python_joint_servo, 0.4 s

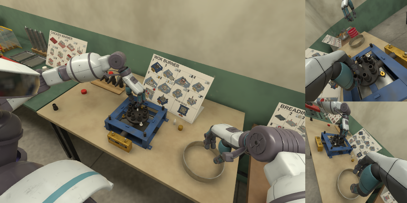R joints 90 104 -54 129 106 -54 -11, 505 -430 240, 0 0 -100, 81 58 0, 36, tips 21 30 153, 33 87 155, 9 86 154. L joints 95 37 -60 103 92 -75 -32, 684 20 124, 0 0 -100, 0 100 0, 10, tips 22 -43 153, 34 -74 154, 9 -73 155. Torso joints 389. Base. Camera 102 -351 768, 67 30 -68, 46 -88 6
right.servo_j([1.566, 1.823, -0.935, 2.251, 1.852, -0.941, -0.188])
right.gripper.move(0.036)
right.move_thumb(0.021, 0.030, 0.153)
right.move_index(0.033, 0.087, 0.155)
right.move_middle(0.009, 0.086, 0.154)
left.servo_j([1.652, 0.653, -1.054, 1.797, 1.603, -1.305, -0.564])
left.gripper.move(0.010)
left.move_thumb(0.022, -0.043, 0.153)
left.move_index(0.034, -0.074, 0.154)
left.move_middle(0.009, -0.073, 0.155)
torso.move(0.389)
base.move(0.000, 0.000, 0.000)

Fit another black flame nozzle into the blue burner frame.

right.gripper.move(0.037)
right.move_thumb(0.021, 0.029, 0.153)
left.servo_j([1.653, 0.653, -1.054, 1.797, 1.604, -1.306, -0.563])
left.gripper.move(0.013)
left.move_thumb(0.022, -0.042, 0.153)
left.move_index(0.034, -0.077, 0.155)
left.move_middle(0.009, -0.074, 0.155)
